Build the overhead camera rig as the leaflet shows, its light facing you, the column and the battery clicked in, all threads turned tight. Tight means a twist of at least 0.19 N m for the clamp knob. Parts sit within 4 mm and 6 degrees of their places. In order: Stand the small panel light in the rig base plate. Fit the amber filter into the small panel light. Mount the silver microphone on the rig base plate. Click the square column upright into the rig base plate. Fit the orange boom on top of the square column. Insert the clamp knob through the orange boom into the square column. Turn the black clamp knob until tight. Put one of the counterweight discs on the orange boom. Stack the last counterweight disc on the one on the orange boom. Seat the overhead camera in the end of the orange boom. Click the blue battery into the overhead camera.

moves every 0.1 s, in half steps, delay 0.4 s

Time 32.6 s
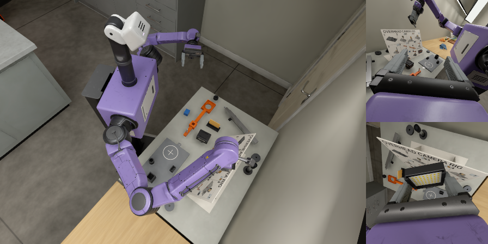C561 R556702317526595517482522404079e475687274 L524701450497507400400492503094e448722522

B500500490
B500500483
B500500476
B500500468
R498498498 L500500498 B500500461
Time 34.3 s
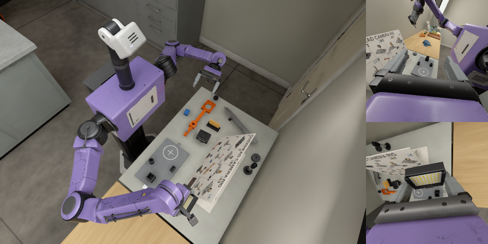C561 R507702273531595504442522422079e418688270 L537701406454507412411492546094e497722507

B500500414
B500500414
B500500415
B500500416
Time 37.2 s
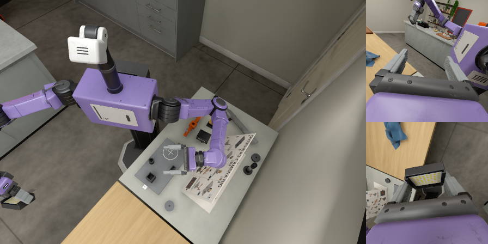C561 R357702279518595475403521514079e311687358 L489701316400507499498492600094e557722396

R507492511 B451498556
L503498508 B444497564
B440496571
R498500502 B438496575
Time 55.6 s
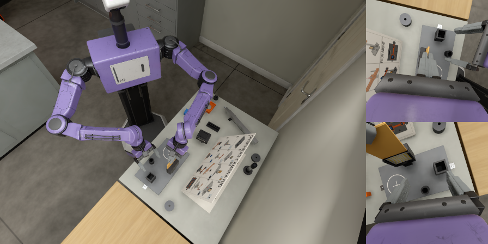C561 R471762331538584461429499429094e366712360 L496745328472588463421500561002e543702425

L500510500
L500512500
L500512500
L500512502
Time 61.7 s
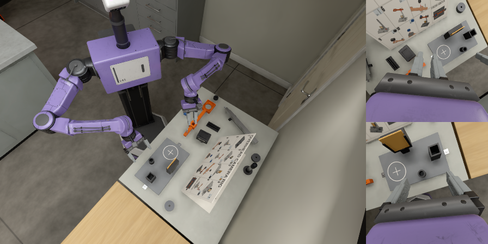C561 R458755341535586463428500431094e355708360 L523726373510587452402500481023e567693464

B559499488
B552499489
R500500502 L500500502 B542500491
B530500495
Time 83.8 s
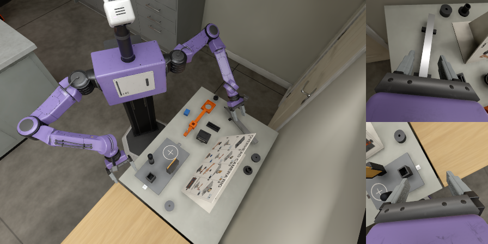C561 R441751312528587459416500445094e344703353 L607771407538571441416500446060e551691505

hold
L509516487
L517534471
L526548458
L528550456
L523540466
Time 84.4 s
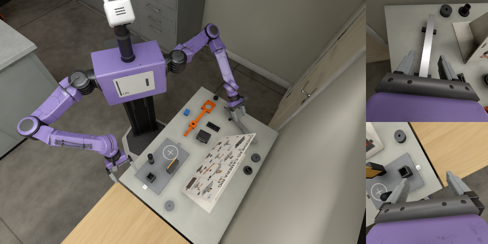C561 R441751312528587459416500445094e344703353 L607770407538571441416500445060e551691505

L514528477502500498500
hold
L500504496
hold
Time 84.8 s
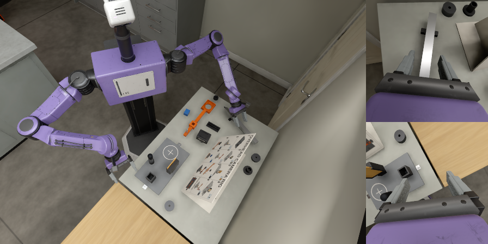C561 R441751312528587459416500445094e344703353 L612779400538571441416500446060e557697498

L500500500500500500460
L500500500500500500460
L500500500500500500460
L500500502500500500476
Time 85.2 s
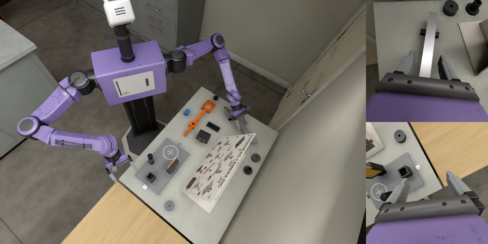C561 R441751312528587459416500445094e344703353 L613782398539571441416501446060e560699495

hold
hold
hold
hold
hold
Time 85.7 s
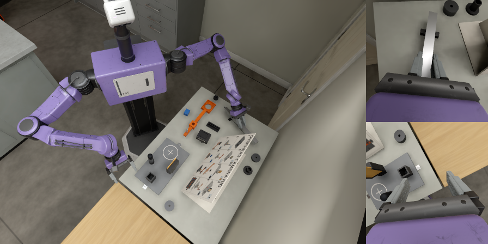C561 R441751312528587459416500445094e344703353 L613782398539571441416501446024e560699495

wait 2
L498476502
L496450502500500502500
L488414497502496504500
Re500500500 L474394496503492510500e480460524
L455388492504486516500e478466524
L441392490506482521500e482470516
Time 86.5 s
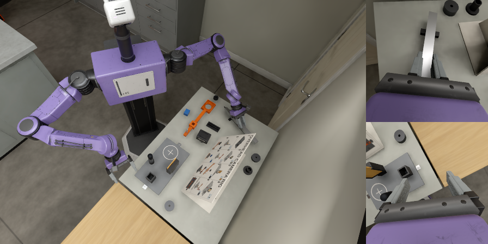C561 R441751312528587459416500445094e344703353 L613781398539571441416501446024e560699495

L431396487508480525500
L429396487507478527500
L429398487507478527500
L427398485507478527500
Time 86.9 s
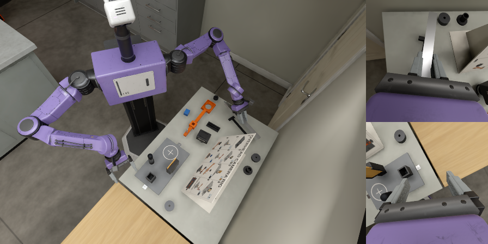C561 R441751312528587459416500445094e344703353 L609764398537575445419497441024e556692500

L423400483509476527500
L420402480509474527500
L416408476507474529500
L410414471505472529500
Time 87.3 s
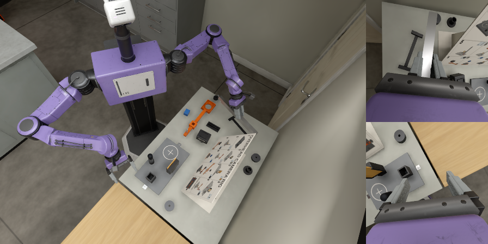C561 R441751312528587459416500445094e344703353 L598747396532582452428489432024e555689501

L405420469505472531500e544498434
L401426466505470531500
L399434462505470531500
L398440458505468529500
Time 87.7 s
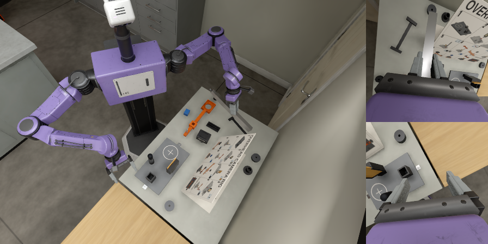C561 R441751312528587459416500445094e344703353 L582727392523590463444481419024e560688495

L396448454505468529500
L394454452503468528500
L394460450501468528500e519498389
L392466450501466528500e510490394
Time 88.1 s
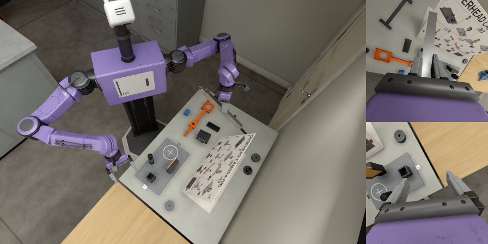C561 R441751312527587459416500445094e344703353 L566715387513594469462476411024e569689482

L392472450501466528500
L395480446501468528500
L397486442499468528500
L397492440499468528500
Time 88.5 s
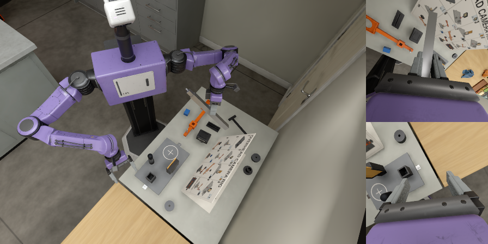C561 R441751312527587459416500445094e344703353 L544705377500596473489474404024e575691460

L400500436499468530500
L400506434497468530500e475528409
L402516430497468532500e470538413
L404524429495470532500e463546420
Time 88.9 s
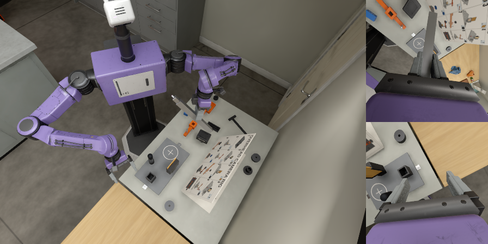C561 R441751312527587459416500445094e344703353 L525701367489596474515475404024e575689440

L409534423493470531500
L413544421491470531500
L419556420491470531500
L423560420491472529500
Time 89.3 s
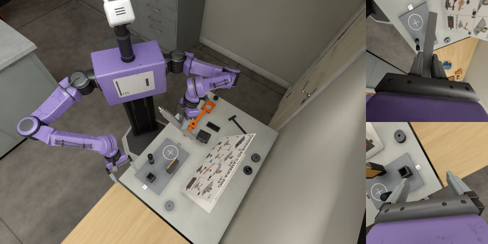C561 R441751312527587459416500445094e344703353 L506702355477593470538480410024e571693423

L425564419491472529500
L427566419489472529500
L429568421489474529500e442588472
L437570428490476525500
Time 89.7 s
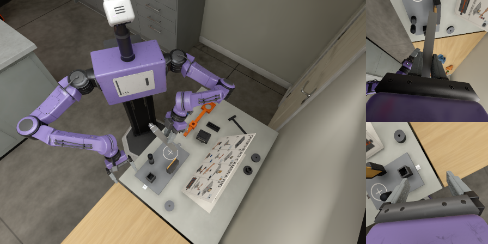C561 R441751312528587459416500445094e344703353 L490710340466586461558486420024e563703411

L453570447492482519500
L471566465495488512500
L487556485497494506500
L496540496
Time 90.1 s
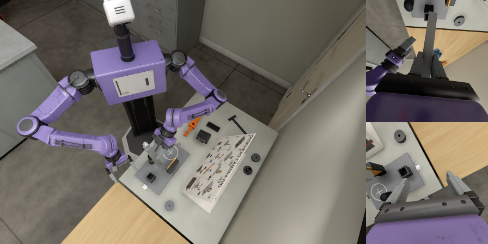C561 R441751312528587459416500445094e344703353 L476722325459576450573495432024e554717404

L502520500
L502508500498500500500
hold
hold
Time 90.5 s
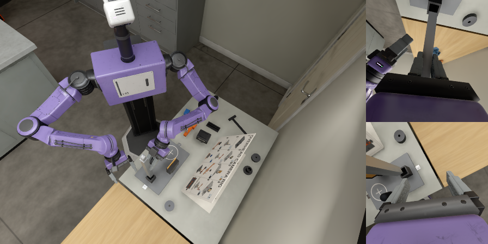C561 R441751312528587459416500445094e344703353 L469734317457571444579500439024e547728403

hold
hold
hold
hold
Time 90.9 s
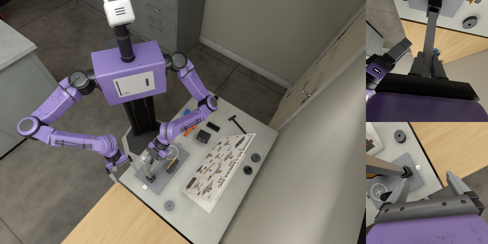C561 R441751312528587459416500445094e344703353 L469737317457571444580500439024e547730404

hold
L500496500
hold
hold
L500498500
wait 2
L502500500
L502504500500500502500
L502508500
L500510500
